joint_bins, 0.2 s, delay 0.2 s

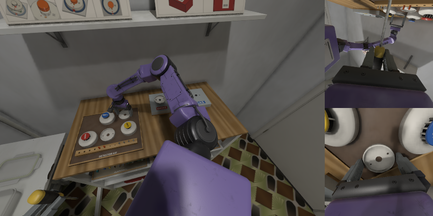R joints 113 46 35 81 -46 -67 109, 554 -373 28, 0 0 -100, 95 31 0, 94. L joints 79 74 76 122 14 -47 -103, 396 81 194, 0 -100 -6, 100 1 0, 29. Torso joints 804. Base. Head -62 49. Camera 86 -69 647, 30 -58 -76, -89 -46 0

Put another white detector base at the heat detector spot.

128 128 128 128 128 128 128 255 128 128 128 128 128 128 128 0 128 128 128 128 128 128
